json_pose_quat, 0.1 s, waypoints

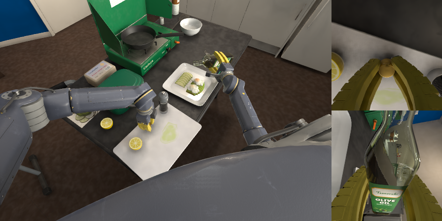R 664 -588 121, 98 -20 -10, 4 -27 96, 59. L 464 -97 23, 0 0 -100, 78 -62 0, 18. Camera 85 -28 732, 50 -22 -84, -40 -92 0
{"right": {"position": [0.664, -0.588, 0.121], "rotation": [0.460, 0.630, 0.390, 0.490], "gripper": 0.059}, "left": {"position": [0.464, -0.097, 0.023], "rotation": [0.001, -0.901, -0.434, 0.000], "gripper": 0.018}}

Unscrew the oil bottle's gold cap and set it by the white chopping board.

{"right": {"position": [0.663, -0.598, 0.121], "rotation": [0.472, 0.628, 0.386, 0.484], "gripper": 0.049}, "left": {"position": [0.464, -0.097, 0.015], "rotation": [0.000, -0.903, -0.430, 0.000], "gripper": 0.002}}
